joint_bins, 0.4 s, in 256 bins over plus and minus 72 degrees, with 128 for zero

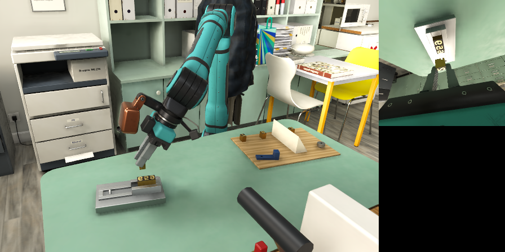R joints 51 5 101 -34 61 74, 409 -612 936, -22 -51 -83, 92 -38 -1, 21. Camera 1015 -931 1353, -71 56 -43, 62 79 1

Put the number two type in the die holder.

130 131 129 127 124 130 28
